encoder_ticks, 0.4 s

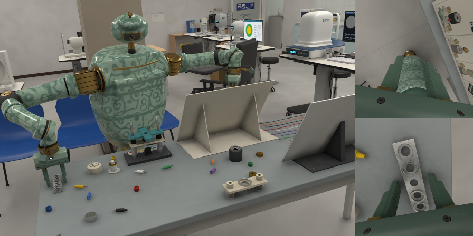R joints 118 110 -117 120 -130 97 1, 309 -511 15, 0 1 -100, -31 -95 -1, 47. L joints 80 84 -57 122 136 -123 -70, 399 398 141, 0 -1 -100, 50 -87 1, 35. Torso joints 230. Base. Camera 1401 -796 603, -73 59 -34, 65 76 -7
3387,3297,714,3412,569,3149,2056,47,2957,3008,1396,3441,3600,647,1253,35,230,0,0,2048

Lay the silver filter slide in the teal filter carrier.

3386,3299,707,3413,569,3135,2060,47,2956,3008,1396,3441,3600,647,1254,35,230,0,0,2048
